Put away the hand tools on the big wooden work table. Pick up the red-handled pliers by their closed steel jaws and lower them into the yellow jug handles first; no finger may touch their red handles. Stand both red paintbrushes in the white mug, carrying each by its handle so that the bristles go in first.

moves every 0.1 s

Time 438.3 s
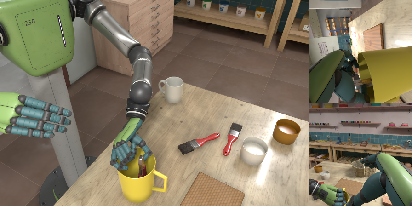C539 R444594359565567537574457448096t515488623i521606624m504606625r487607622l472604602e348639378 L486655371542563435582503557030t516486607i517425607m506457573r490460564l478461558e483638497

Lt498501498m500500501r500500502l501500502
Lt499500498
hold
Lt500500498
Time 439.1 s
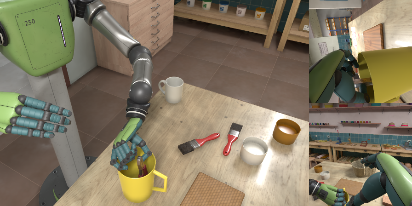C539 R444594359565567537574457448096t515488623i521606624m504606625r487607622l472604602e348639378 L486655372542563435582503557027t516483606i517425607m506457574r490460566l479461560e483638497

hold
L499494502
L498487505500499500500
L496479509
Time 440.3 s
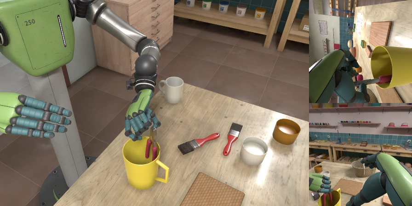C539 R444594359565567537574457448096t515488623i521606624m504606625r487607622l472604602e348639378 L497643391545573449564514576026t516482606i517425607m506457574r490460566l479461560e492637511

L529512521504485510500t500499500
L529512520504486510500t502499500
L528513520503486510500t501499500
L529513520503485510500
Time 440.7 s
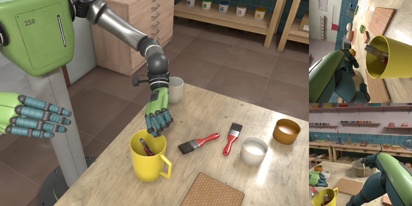C539 R444594359565567537574457448096t515488623i521606624m504606625r487607622l472604602e348639378 L509649400542583462543518589025t517481606i517425607m506457574r490460566l479461560e493639517

L529514519504485510500
L530515519503485510500
L529515519503486510500
L529516519503486509500
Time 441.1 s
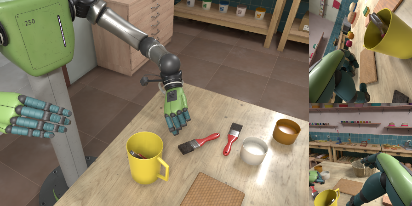C539 R444594359565567537574457448096t515488623i521606624m504606625r487607622l472604602e348639378 L522655409535590475519519596025t517481606i517425607m506457574r490460566l479461560e493640522

L528517518503485509500
L529517518503485510500
L529516518503486510500
L528517518504486510500
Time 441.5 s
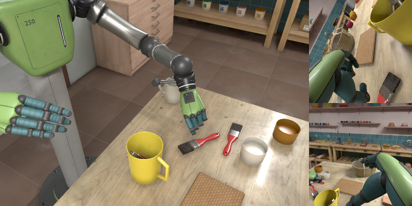C539 R444594359565567537574457448096t515488623i521606624m504606625r487607622l472604602e348639378 L534663418525596486494516599025t517481606i517425607m506457574r490460566l479461560e494641524

L528518518504486510500
L529519518503485510500
L529519517503485510500
L527520516503486509500
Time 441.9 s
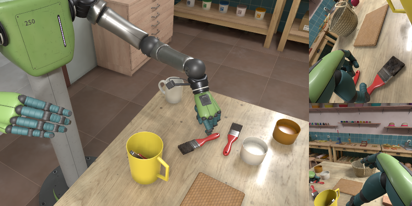C539 R444594359565567537574457448096t515488623i521606624m504606625r487607622l472604602e348639378 L546672427511599495470508595025t517481606i517425607m506457574r490460566l479461560e494640524

L524522515503487508500
L519524513502489507500
L514523509502493505500
L508519505501496502500
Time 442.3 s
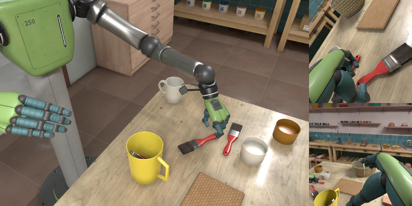C539 R444594359565567537574457448096t515488623i521606624m504606625r487607622l472604602e348639378 L554682432501600500455501589025t517481606i517425607m506457574r490460566l479461560e494639521

L504514502500498501500
L501508501
L500503500
hold
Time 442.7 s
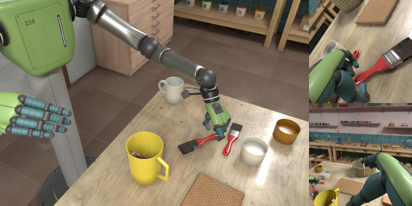C539 R444594359565567537574457448096t515488623i521606624m504606625r487607622l472604602e348639378 L556686433500600500453500589025t517481606i517425607m506457574r490460566l479461560e493640520

hold
L500503500
L501507500
L502511499
L502512499
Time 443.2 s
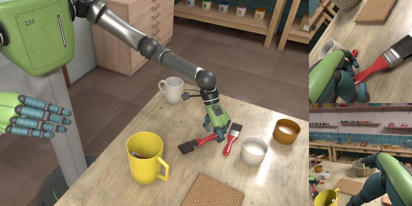C539 R444594359565567537574457448096t515488623i521606624m504606625r487607622l472604602e348639378 L556688433500600500454500589025t517481606i517425607m506457574r490460566l479461560e492640519

L501510500
L500508501
L500504500
hold
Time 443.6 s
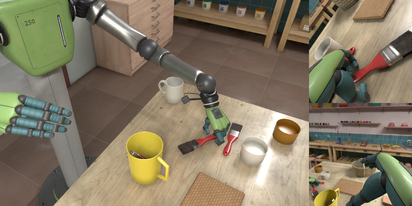C539 R444594359565567537574457449096t515488623i521606624m504606625r487607622l472604602e348639378 L556691433500600499454501589025t517481606i517426607m506457574r490460566l479461560e492641519

L500501500501500500500i500500501
hold
L500502500
L500503500
L499505501
L499505501i499499502
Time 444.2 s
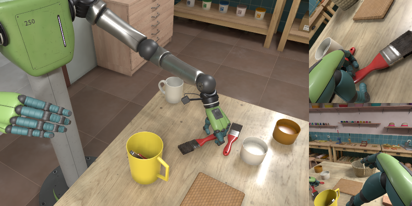C539 R444594359565567537574457449096t515488623i521606624m504606625r487607622l472604602e348639378 L556692433500600499453501589024t516481606i517426607m506457574r490460566l479461560e492641518

Li499498502
hold
hold
Lt500496500i500504501
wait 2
Li500504501
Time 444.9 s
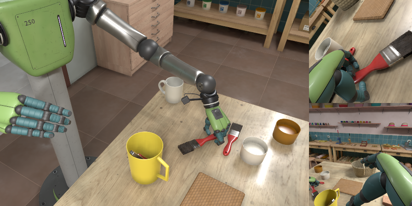C539 R444594359565567537574457448096t515488623i521606624m504606625r487607622l472604602e348639378 L556692433500600499453501588020t516478606i517429607m506457574r490460566l479461560e492641518

Lt501497500i501504501
Li501504501
Lt501497500i501504501
Lt500497501i500504501
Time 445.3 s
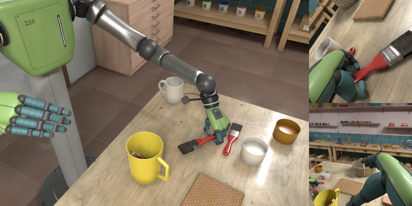C539 R444594359565567537574457449096t515488623i521606624m504606625r487607622l472604602e348639378 L556692433500600500453501588015t517475606i518434607m506457574r490460566l479461560e492641518

Lt500497501i500504501
Lt500497500i500504501
Lt500496500i500504501
Lt500499499i500501499
Lt501495498i501505498m500500498r500500498l500500498
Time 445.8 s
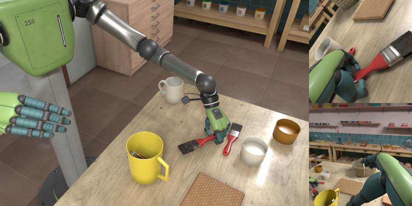C539 R444594359565567537574457448096t515488623i521606624m504606625r487607622l472604602e348639378 L556691432500600499453501589011t517472606i518437607m506457574r490460566l479461560e492641518

Lt501490496i502509496m500500497r500500497l500500497
L500503501i502510496m500500497l501500497
L500500501t501490496i502511496m500500497r500500497l501499497
L499495500501500499500m500500497r500500497
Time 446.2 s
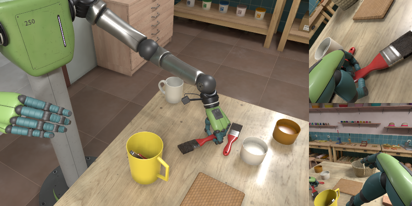C539 R444594359565567537574457448096t515488623i521606624m504606625r487607622l472604602e348639378 L556692433500600500453500588008t517470606i519437607m506456570r490460563l479461556e492641518

L499489500502500496500t501490496i501511496m500500497l500500498
L498483499503500493500t501492497i501510496m500500497r500500497l500500498
L498480498505500490500t500496498i500507497m500500497l500500498
L497478498507500488500t500497499i501506498m500500497r500499497l500499498
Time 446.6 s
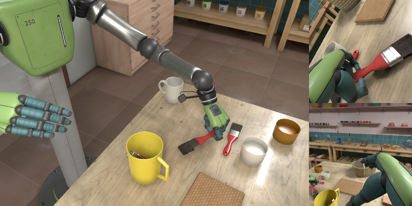C539 R444594359565567537574457449096t515488623i521606624m504606625r487607622l472604602e348639378 L556685433510599505453500588008t517470606i518437608m506456567r490460559l479460554e493640520

L496476497508500485500t500497498i501507497m500500497l500499498
L495477498508500484500t500495498i501508497r500499498
L494476499507501485500t501494497i502509496m500499498r500499498l500499499
L494473502506502485500t501493496i502510495l500499499e506493508
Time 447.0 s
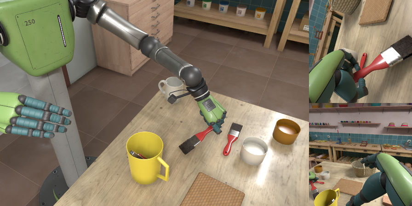C539 R444594359565567537574457448096t515488623i521606624m504606625r487607622l472604602e348639378 L555675432532593516454500589009t517470607i518437608m506456564r490459557l478459552e494639522

L493469507506505486500t500491496i502511494m500499499r499499499
L493465514505508487500t500490496i502512494r499499499
L492463521503510488500t500492496i502510495
L491462528502511489500t501493497i502509496
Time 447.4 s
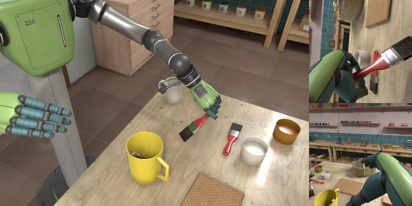C539 R444594359565567537574457448096t515488623i521606624m504606625r487607622l472604602e348639378 L552659438553583518464503593009t517470606i518437607m506455563r490458556l478458551e498636532

L490463533501512489500t501492496i502510495r500499500
L489464537501512489500t501491496i502512495
L488467540502512489500i502512494
L488471541502512489500
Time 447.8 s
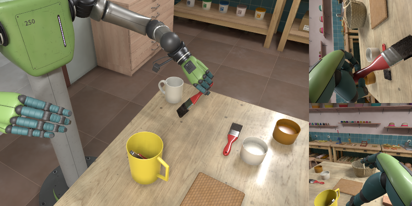C539 R444594359565567537574457449096t515488623i521606624m504606625r487607622l472604602e348639378 L547643453569572509482505598009t517470606i519437608m506455563r490457556l478458551e499631553

L488473544502512490500
L488476546502512490500
L488479547501513489500
L488484546501512490500
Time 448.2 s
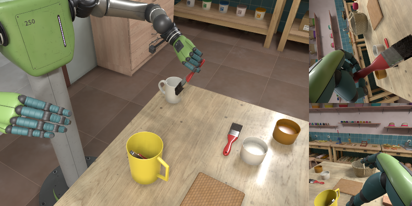C539 R444594359565567537574457448096t515488623i521606624m504606625r487607622l472604602e348639378 L541632473581559496502504600009t517470606i519437608m506455563r490457556l478458551e494620580

L489488544501511490500
L490492538501509492500
L492496529501507494500
L496499518501505496500t501492496i501510495
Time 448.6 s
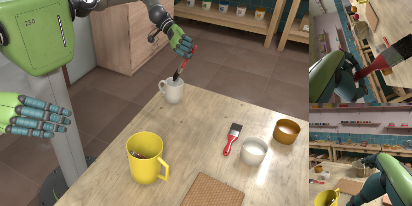C539 R444594359565567537574457448096t515488623i521606624m504606625r487607622l472604602e348639378 L536628488587548485517500599009t517470606i519437608m506455563r490457556l478458551e483600601

L499500508t500496498i500507497
L500500501t500497498i500506497
hold
L500500500
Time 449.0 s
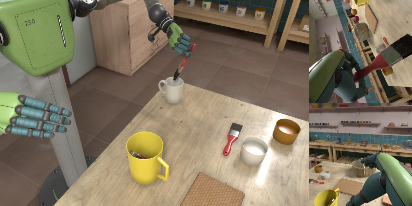C539 R444594359565567537574457448096t515488623i521606624m504606625r487607622l472604602e348639378 L536628490587547484519500598009t518470607i518437608m506455563r490457556l478458551e481597603

L499504501
L497511501501500499500
L495519501502500498500
L494527501501501498500
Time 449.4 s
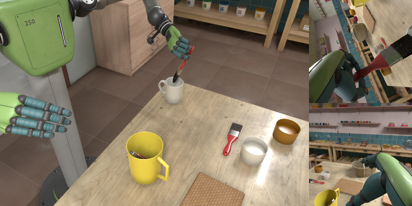C539 R444594359565567537574457449096t515488623i521606624m504606625r487607622l472604602e348639378 L535632490588546484519498598009t518470607i518437608m506455563r490457556l478458551e481598603

L493534502501501498500
L492537502
L493535501
L495530501
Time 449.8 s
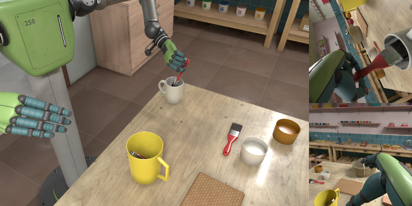C539 R444594359565567537574457448096t515488623i521606624m504606625r487607622l472604602e348639378 L532648491588544484519497598009t518470607i518437608m506455563r490457556l478458551e482601602

L497522501
L499515500
L500508500
hold
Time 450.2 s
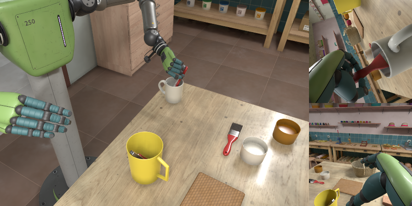C539 R444594359565567537574457448096t515488623i521606624m504606625r487607622l472604602e348639378 L531655491588544484519497598009t518470607i518437608m506455563r490457556l478458551e482604602

hold
hold
L500500500t500499499i501504498
Lt501500500i500501500
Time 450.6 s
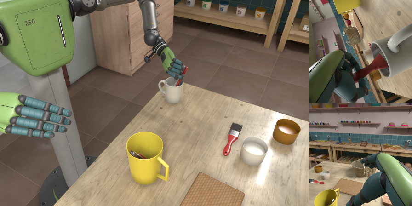C539 R444594359565567537574457448096t515488623i521606624m504606625r487607622l472604602e348639378 L531655491588544484519497598009t518470607i518436608m506455563r490457556l478458551e482604602

Lt500501500i500499500
Lt500502500i500499500
Lt499503500i500498499
Lt499503500i499498499
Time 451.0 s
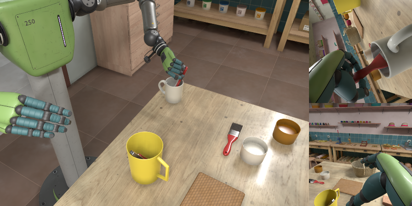C539 R444594359565567537574457448096t515488623i521606624m504606625r487607622l472604602e348639378 L531655491588544484519497598013t518473607i518434608m506455563r490457556l478458551e482605602

Lt499508500i499491500m500501504r500502503l501502502
Lt499508500m500501506r500503504l501502503
Lt499505499m500500506r500502507l501502506
Lm500500506l500501504
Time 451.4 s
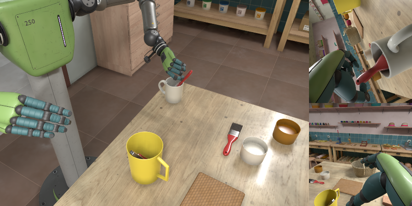C539 R444594359565567537574457448096t515488623i521606624m504606625r487607622l472604602e348639378 L531655491588544484519497598025t517481606i517426608m506456569r490460561l479461556e482605602

Lm500500506r500501503
Lr500500502l500500502
Lr500500502
Lr500500502
Lr500500502l501500502
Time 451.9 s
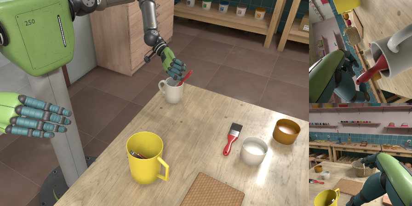C539 R444594359565567537574457448096t515488623i521606624m504606625r487607622l472604602e348639378 L531655491588544484519497598024t516480606i517426608m506456574r490460565l478461559e482605602

hold
hold
L495495501
L490489502
L484482502
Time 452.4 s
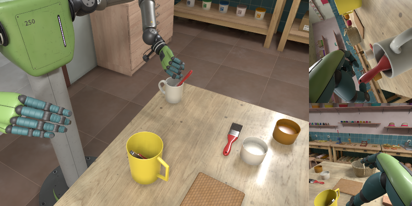C539 R444594359565567537574457449096t515488623i521606624m504606625r487607622l472604602e348639378 L529652492588544484519497598024t516480606i517426608m506456574r490460566l479461560e482602602

L480479500499499502500
L478480495498497504500
L480484489496495506500
L484492481495493510500
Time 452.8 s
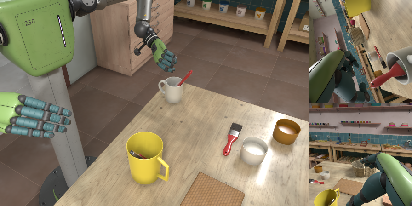C539 R444594359565567537574457448096t515488623i521606624m504606625r487607622l472604602e348639378 L520644489586549486515501599024t516480606i517426608m506456574r490460566l479461560e482601602

L489500475494492512500e516536477
L491506471493491513500e517539470
L493508471492490513500
L493510471492490514500
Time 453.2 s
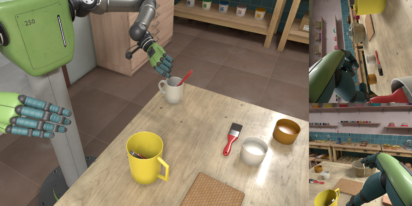C539 R444594359564567537574457448096t515488623i521606624m504606625r487607622l472604602e348639378 L515647478577564491500513599024t516480606i517426608m506456574r490460566l479461560e488618590

L494510470492490514500
L494511470492490514500
L494512471493490514500
L494512472493490514500
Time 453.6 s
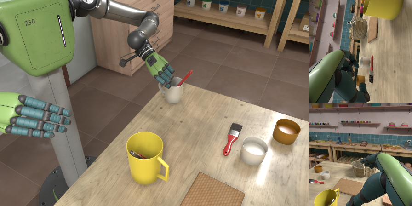C539 R444594359564567537574457448096t515488623i521606624m504606625r487607622l472604602e348639378 L512652465562578494481523595024t516480606i517426608m506456574r490460566l479461560e492633574

L494511473492490513500
L494512473492490513500
L494513472492490514500
L494513473492490514500
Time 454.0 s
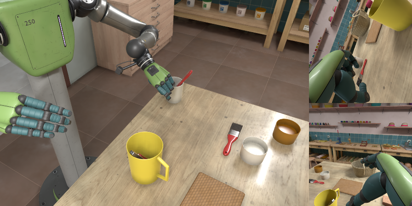C539 R444594359565567537574457448096t515488623i521606624m504606625r487607622l472604602e348639378 L510658453546588492461528588024t516480606i517426608m506456574r490460566l479461560e490644559

L494514473493490514500
L494514473493490513500
L494514473492490513500
L494515475492490513500
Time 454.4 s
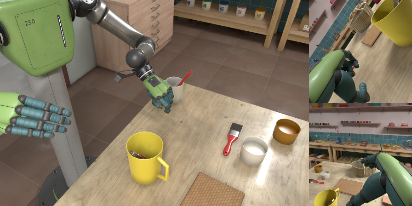C539 R444594359565567537574457448096t515488623i521606624m504606625r487607622l472604602e348639378 L506664441528595487442528577024t516480606i517426608m506456574r490460566l479461560e486653546

L494515475492490514500e489513477
L494516474492490514500
L495516474493490513500
L494516475493490513500
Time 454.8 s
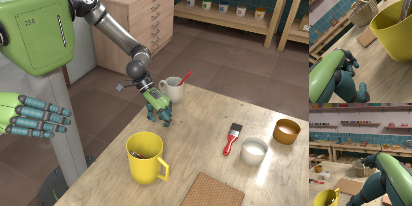C539 R444594359565567537574457448096t515488623i521606624m504606625r487607622l472604602e348639378 L504671429510597479426522564024t516480606i517426608m506456574r490460566l479461560e481659536

L494516476492490514500
L494517476492490514500
L493518476492490513500
L492519475492490513500
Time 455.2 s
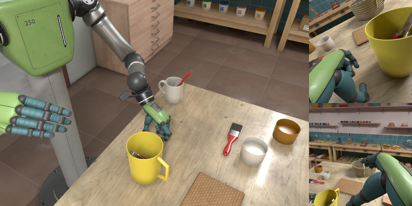C539 R444594359565567537574457448096t515488623i521606624m504606625r487607622l472604602e348639378 L500679418494594467414511549024t516480606i517426608m506456574r490460566l479461560e473664526

L492519475493491512500
L492518475495492510500e489503481
L491515475496493507500e498496483
L491509478497495504500e498496484
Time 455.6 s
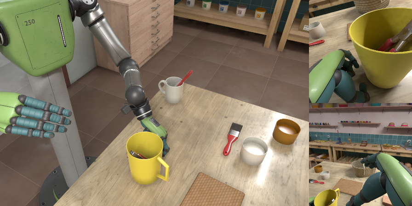C539 R444594359565567537574457448096t515488623i521606624m504606625r487607622l472604602e348639378 L496687406484589458407501537024t516480606i517426608m506456574r490460566l479461560e468666518

L491505481498495502500e493498483
L491502483499495501500
L491501485500495500500
L492500488500495500500
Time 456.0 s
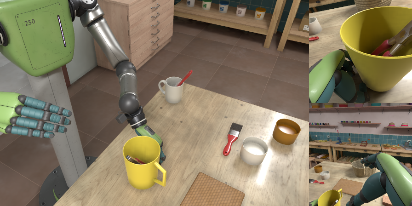C539 R444594359565567537574457448096t515488623i521606624m504606625r487607622l472604602e348639378 L493688398485588455405500530024t516480606i516426608m506456574r490460566l479461560e465665510

L493499489500496499500
L495499491500497499500
L496500494500498500500
hold
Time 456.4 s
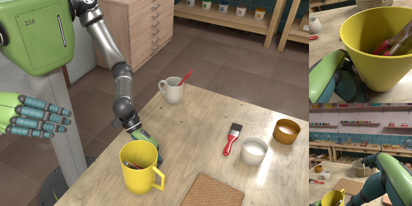C539 R444594359565567537574457448096t515488623i521606624m504606625r487607622l472604602e348639378 L491688394488588454403500526025t516480606i516425608m506456574r490460566l479461560e462665506

L500500499
hold
hold
L504499507t499503501i499497500
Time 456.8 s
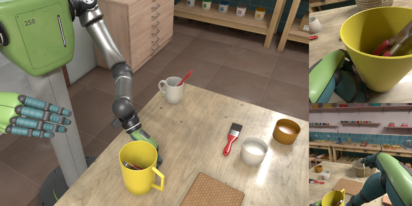C539 R444594359565567537574457448096t515488623i521606624m504606625r487607622l472604602e348639378 L491688394488588454403500526025t516480606i516425608m506456574r490460566l479461560e462665506

L509497514501500500500t498511508i499492506
L519495519503501499500t499513514i499486515
L527493520505502498500t500514516i499484516
L537492520508503497500t501514510i500488510e525487510
